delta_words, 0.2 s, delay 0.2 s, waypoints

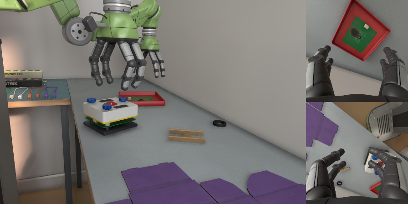R -80 101 553, 0 100 0, -84 0 55, 59, tips 18 -38 147, 18 37 147, -18 38 147, -18 -38 147. L -16 143 1032, 0 100 0, -70 0 72, 126, tips 18 73 147, 18 -73 147, -18 -73 147, -18 73 147. Base. Camera 270, 1 26 97, 100 -4 0

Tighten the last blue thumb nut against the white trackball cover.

done
